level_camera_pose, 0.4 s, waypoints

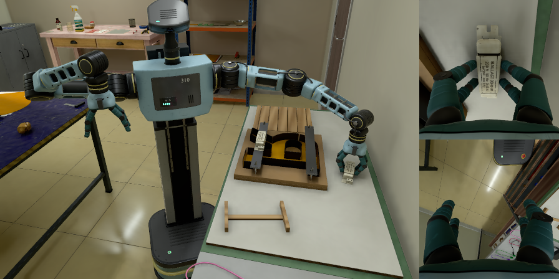R -357 478 918, 0 100 0, 97 0 24, 112, tips 19 -66 131, 19 66 131, -19 66 131, -19 -66 131. L 548 756 1037, 0 100 0, 90 0 -44, 38, tips 19 26 131, 19 -27 131, -19 -27 131, -19 27 131. Base. Camera 794, -2 50 86, 100 3 0
R411619480500600500597500524112t500500500i500500500m500500500r500500500 L637689509500600500590500456038t500500500i500500500m500500500r500500500 B500500500

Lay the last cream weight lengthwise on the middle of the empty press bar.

L637689509500600500590500456016t500475490i500538482m500536483r500464483
